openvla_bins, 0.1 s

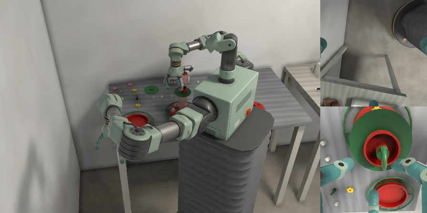R 89 -116 2029, 1 79 61, -41 56 -72, 62, tips 0 -41 147, 33 19 147, -33 19 147. L -188 178 1475, 2 79 61, 59 -50 63, 142, tips 0 82 147, 71 -41 147, -71 -41 147. Base. Camera 1352, -2 -79 -61

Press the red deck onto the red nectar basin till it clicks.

145 121 131 128 130 127 75 128 119 131 144 137 134 112 137 134 128 128 128 128 128 128 255 128 128 128 128 128 128 128 128 128 128 128 128
